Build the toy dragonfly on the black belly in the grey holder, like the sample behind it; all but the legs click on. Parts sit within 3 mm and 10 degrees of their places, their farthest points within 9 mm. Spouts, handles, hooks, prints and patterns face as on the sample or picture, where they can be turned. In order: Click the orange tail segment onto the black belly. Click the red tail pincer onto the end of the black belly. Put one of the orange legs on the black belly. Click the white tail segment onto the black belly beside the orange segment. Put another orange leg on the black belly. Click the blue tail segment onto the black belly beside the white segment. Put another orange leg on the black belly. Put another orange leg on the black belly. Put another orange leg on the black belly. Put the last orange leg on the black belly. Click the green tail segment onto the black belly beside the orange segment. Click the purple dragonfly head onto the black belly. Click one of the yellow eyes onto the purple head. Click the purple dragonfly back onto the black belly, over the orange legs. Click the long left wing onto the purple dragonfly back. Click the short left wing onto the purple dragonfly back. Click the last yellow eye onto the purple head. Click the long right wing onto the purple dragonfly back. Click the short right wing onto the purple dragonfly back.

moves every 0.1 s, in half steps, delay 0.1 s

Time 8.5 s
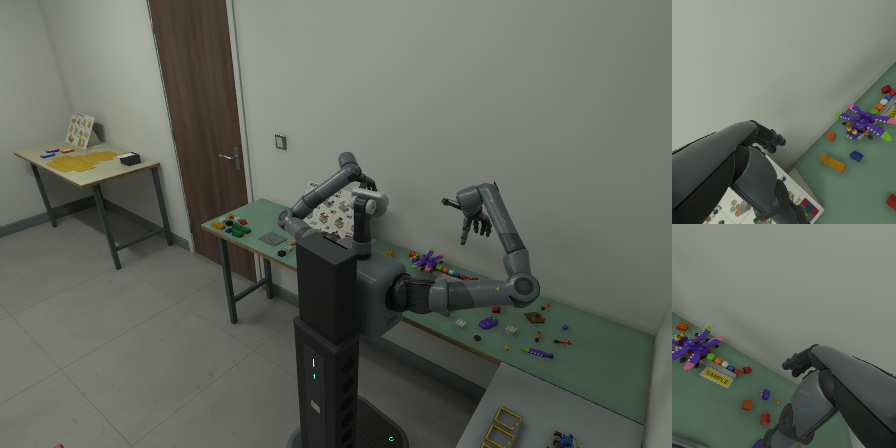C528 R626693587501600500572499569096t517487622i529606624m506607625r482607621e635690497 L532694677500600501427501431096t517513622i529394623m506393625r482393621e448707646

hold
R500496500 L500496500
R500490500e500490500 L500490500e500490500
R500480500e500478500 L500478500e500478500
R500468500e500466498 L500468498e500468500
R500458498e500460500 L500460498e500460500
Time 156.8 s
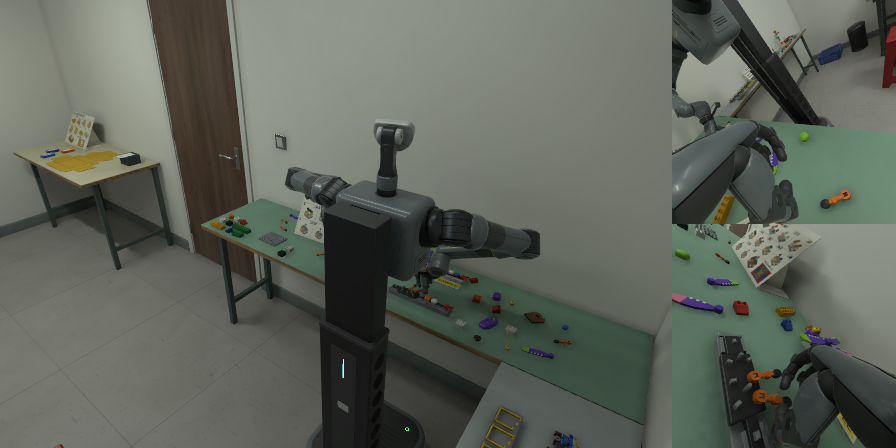C528 R591772611497600502494498600010t517527608i525561609m506544569r487541562e651674538 L484744694500600500470500596013t517474608i526433609m506456574r487460567e459658645

R500498500m500499504
R500494500t500502500m500500503r500500502
R500488500
R500484500
R500484500
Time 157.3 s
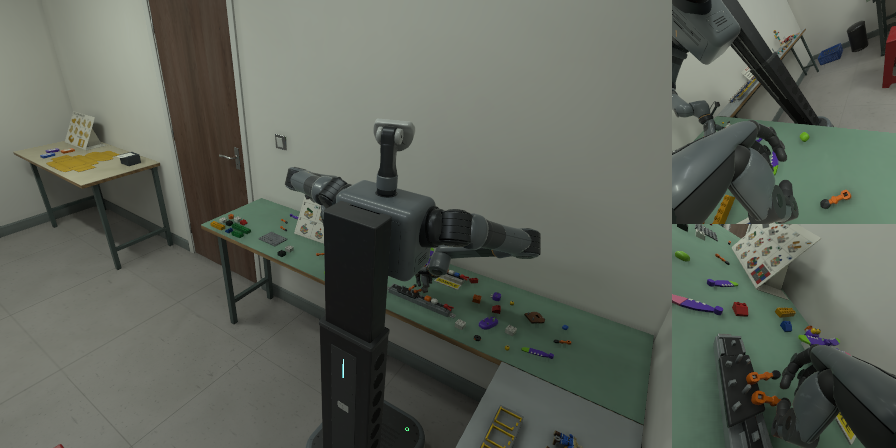C528 R591770611497600502494498600006t517530608i525562609m506544575r487540566e651673538 L484744694500600500470500596013t517474608i526433609m506456574r487460567e459658645

R500486498
hold
R500498500
hold
hold
R500478500t500494500i501506500
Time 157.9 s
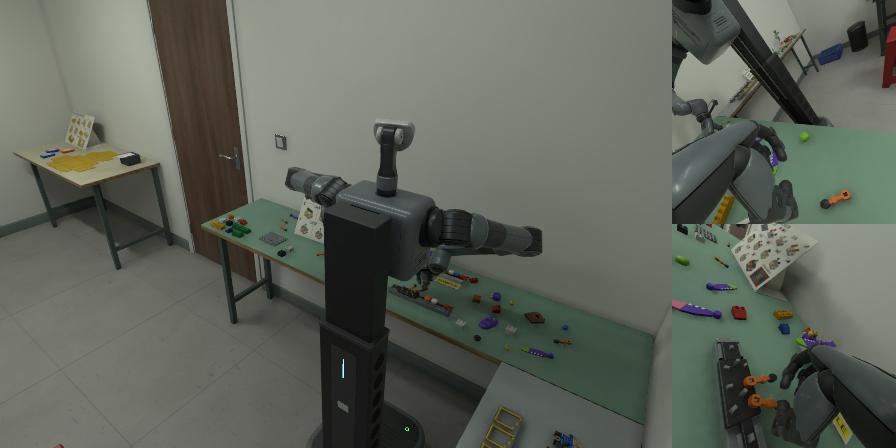C528 R591768611497600502494498600006t517531608i525562609m506544575r487540567e652672538 L484744694500600500470500596013t517474608i526433609m506456574r487460567e459658645

R500454500t500493501i501507500
R500438500t500494500
R500434500498500498500t500497500
R502444500
R500460500496500496500
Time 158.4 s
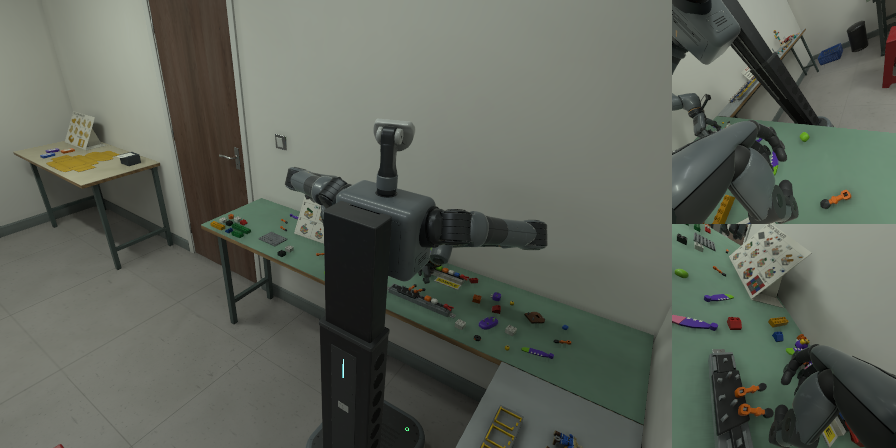C528 R591756611498600502494498600016t517524608i526568609m506544575r487540567e655664537 L484744694500600500470500596013t517474608i526433609m506456574r487460567e459658645

R500480500
hold
hold
hold
B500500503
L498500500 B500500514
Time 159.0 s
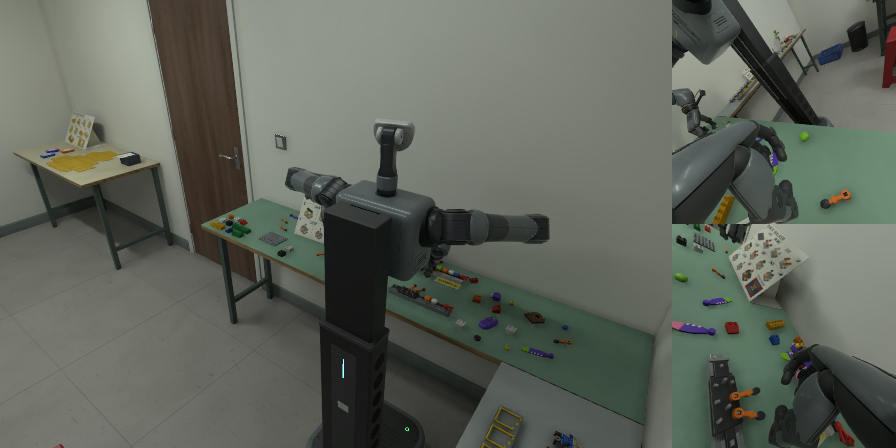C528 R591751611499600500494500600016t517524608i526569609m506544575r487540567e655660538 L484744694500600500470500596013t517474608i526433609m506456574r487460567e459658645

B500500530
R496498500 L496500498 B500500547
R494498502 L494500498 B500500559
L494500500500498498500 B500500567
L496500500 B500500572
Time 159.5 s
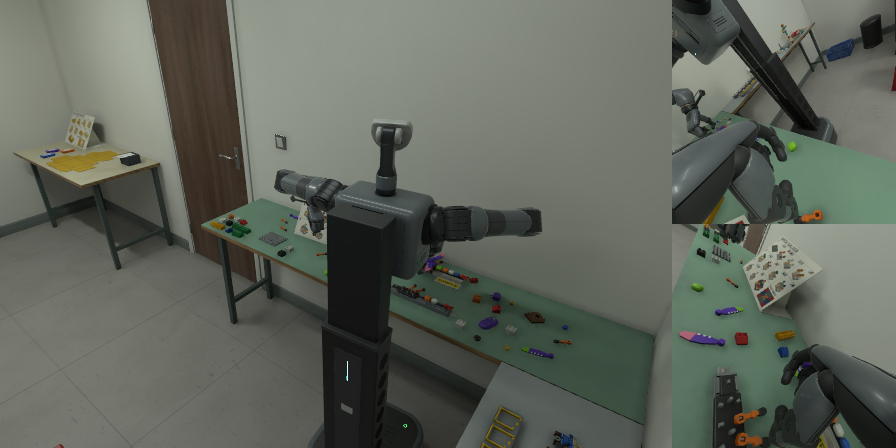C528 R581751618499600500482500598016t517524608i526569609m506544575r487540567e654660553 L465744687500600500459500591013t517474608i526433609m506456574r487460567e446658636

B500500573
B500500572
B500500566
B500500557
L502500500 B500500545
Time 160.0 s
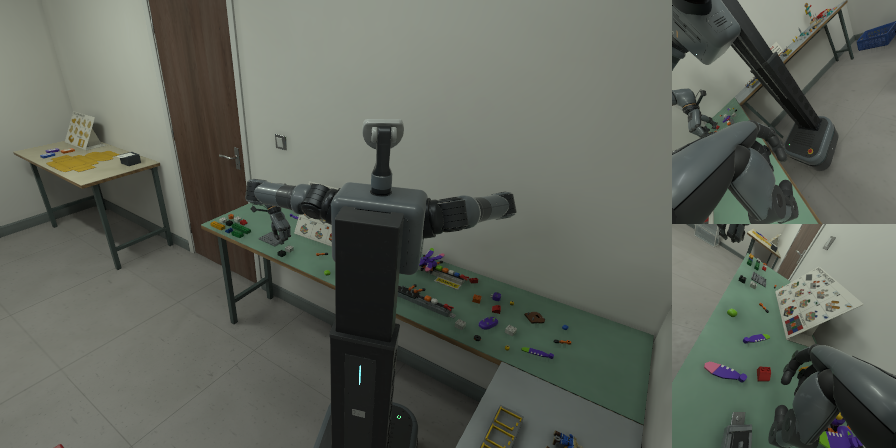C528 R555751630500600500455500590016t517524608i526569609m506544575r487540567e642660590 L424744663500600500435500576013t517474608i526433609m506456574r487460567e419658606

B500500530
B500500514
R506500500 L506498502
hold
hold
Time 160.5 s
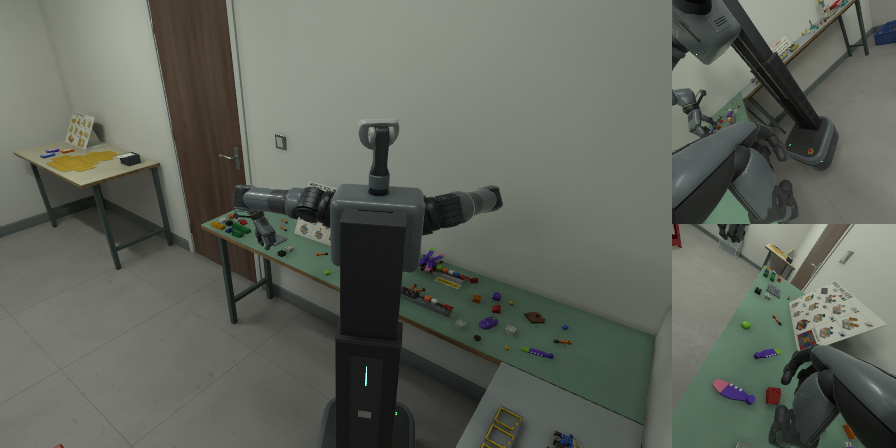C528 R548751631500600500449500586016t517524608i526569609m506544575r487540567e639660596 L415745655501600500429500570013t517474608i526433609m506456574r487460567e415658599

hold
hold
R526500502500512500500
R558500505500526500500
R588500507500538500500
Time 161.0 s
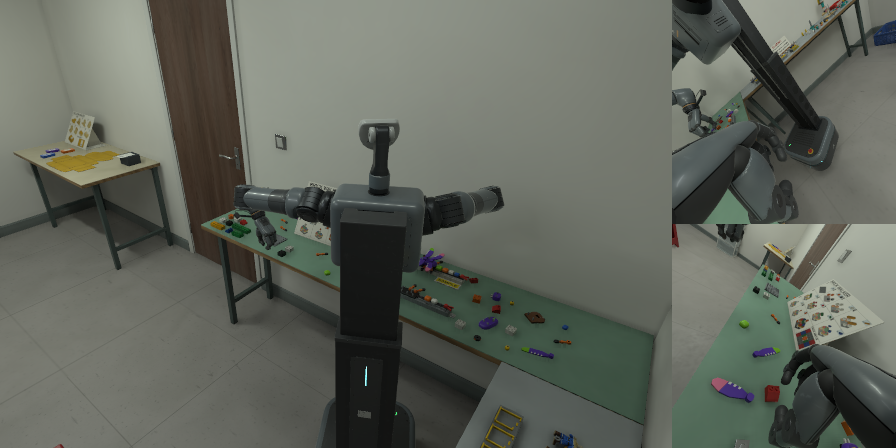C528 R551751632500600500452500588016t517524608i526569609m506544575r487540567e640660595 L415745655500600500429500570013t517474608i526433609m506456574r487460567e415658599

R606500507500548500500
R622500504500556500500
R630500502500560498500
R634500498500564498500
R634500492500566500500
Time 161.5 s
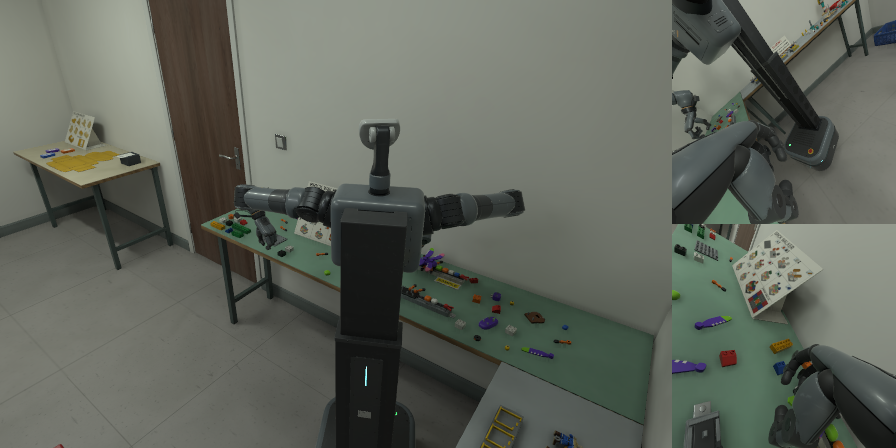C528 R580750633499600500495500600016t517524608i526569609m506544575r487540567e652656578 L415744655500600500429500570013t517474608i526433609m506456574r487460567e415658600

R636500488500566500500
R636500482500566498500
R634500476500568498500
R632502470498568498500
R630500464498568498500e506470464
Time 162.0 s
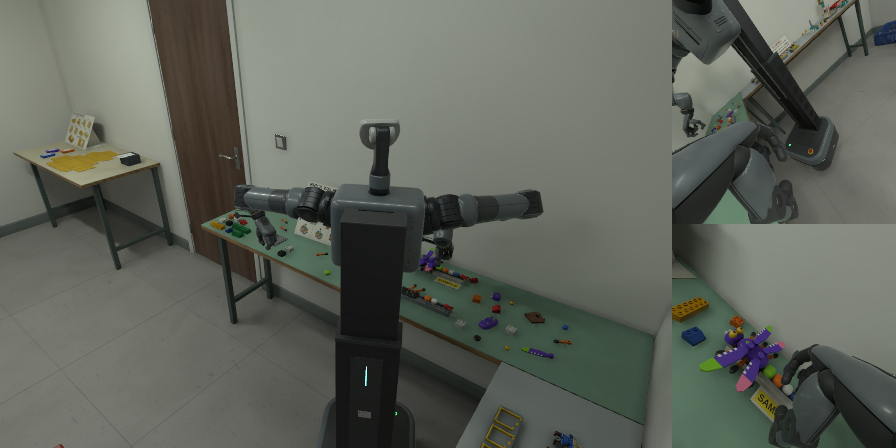C528 R616750629499600501554500584016t517524608i526569609m506544575r487540567e658649561 L415744655500600500429500570013t517474608i526433609m506456574r487460567e415658599

R627500458500568498500
R627500454500570498500
R625500446498570500500
R621500440498568500500
R619500437500568498500
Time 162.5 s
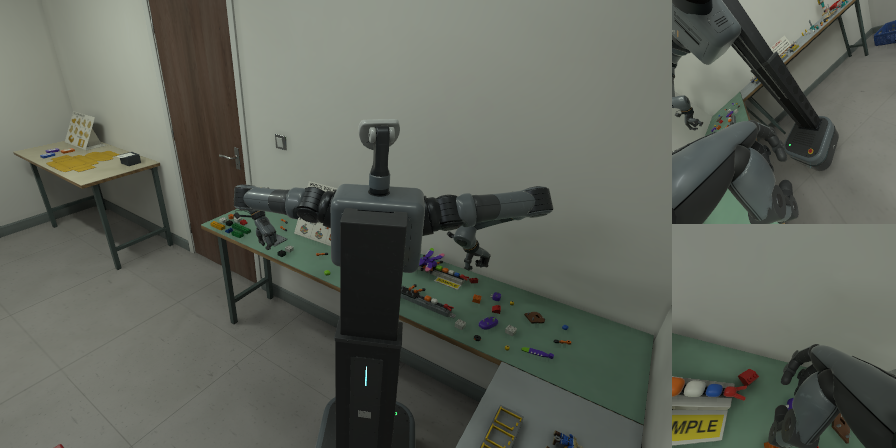C528 R651750617499600500594501534016t517524608i526569609m506544575r487540567e660642551 L415744655500600500429500570013t517474608i526433609m506456574r487460567e415658599

R617500431500568498500
R613500427498568500500
R609500423498566500500
R607500417498566498500
R601500411500566500500
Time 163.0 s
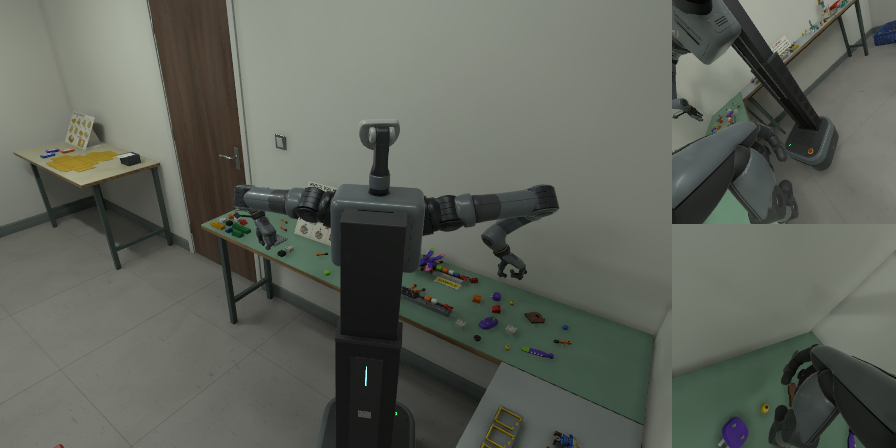C528 R682750598500600500596500472016t517524608i526569609m506544575r487540567e659638544 L415744655500600500429500570013t517474608i526433609m506456574r487460567e415658599

R599500407500564500500
R595502403498564500500
R591508403498562500500
R583530407500558500500
R573552413500552498500
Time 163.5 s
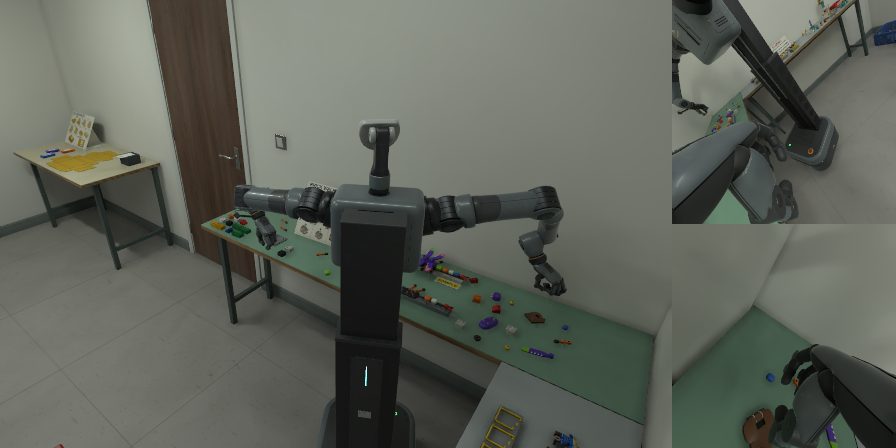C528 R708751573500600500563500422016t517524608i526569609m506544575r487540567e659639541 L415744655500600500429500570013t517474608i526433609m506456574r487460567e415658599

R553570433500536498500e506570528
R533578458500522500500
R516572482500510498500
R506560492498504498500
R502536498
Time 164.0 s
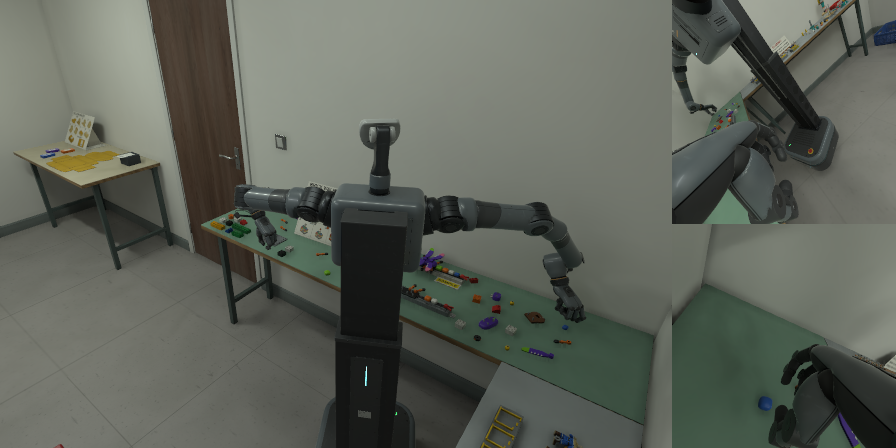C528 R720769557499600500536501407016t517524608i526569609m506544575r487540567e660657547 L415744655500600500429500570013t517474608i526433609m506456574r487460567e415658599

R500516500
R500504500
hold
hold
hold
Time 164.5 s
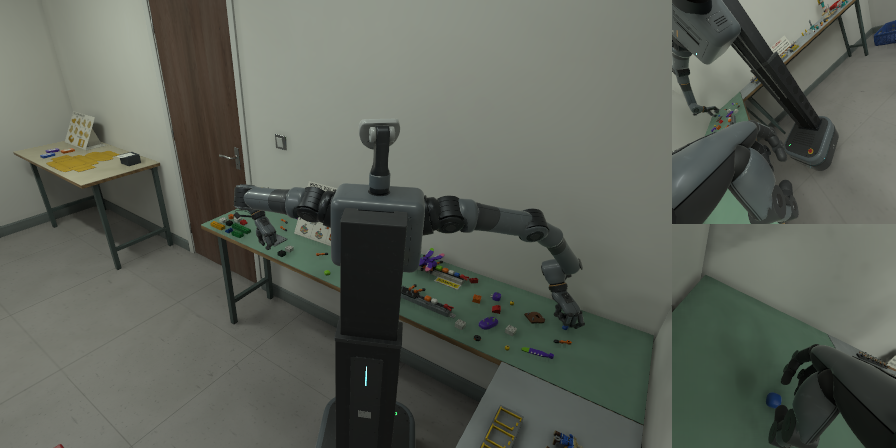C528 R720774557500600500536500407016t517524608i526569609m506544575r487540567e659663549 L415744655500600500429500570013t517474608i526433609m506456574r487460567e415658599

R500510498
R500520496502498500500
R500522496
R502516498
R500512500
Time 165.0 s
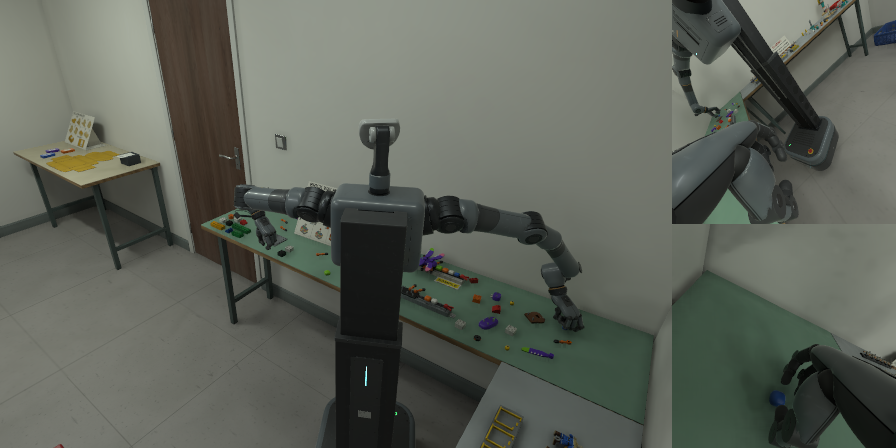C528 R721778556500600500537500407016t517524608i526569609m506544575r487540567e658665549 L415744655500600500429500570013t517474608i526433609m506456574r487460567e415658599

R500510500
R500510500
R498510502
R500506500
hold
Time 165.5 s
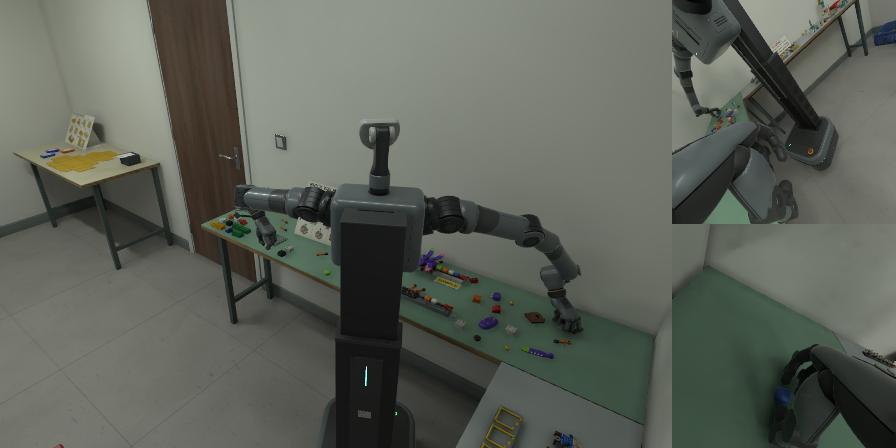C528 R720780556500600500537500407016t517524608i526569609m506544575r487540567e657668550 L415744655500600500429500570013t517474608i526433609m506456574r487460567e415658599

Ri500501500
hold
Rt500503500i500497500
R500496500t500505500i500495500
R500492500
R502492500i500495500
R500496500i500495500
Rt500501500i500495500
